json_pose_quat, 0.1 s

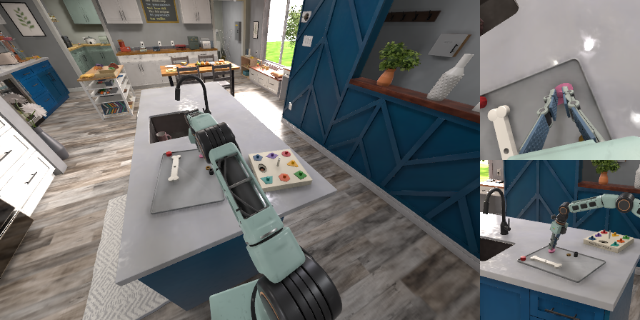R 795 116 42, 34 -6 -94, -16 -99 0, 14. Base. Head -16 41. Camera 1 112 629, 73 -20 -65, -27 -96 0
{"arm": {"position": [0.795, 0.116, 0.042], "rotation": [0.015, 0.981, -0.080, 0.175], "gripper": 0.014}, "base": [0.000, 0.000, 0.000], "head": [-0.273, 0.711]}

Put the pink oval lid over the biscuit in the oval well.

{"arm": {"position": [0.792, 0.112, 0.059], "rotation": [0.014, 0.982, -0.071, 0.175], "gripper": 0.000}}
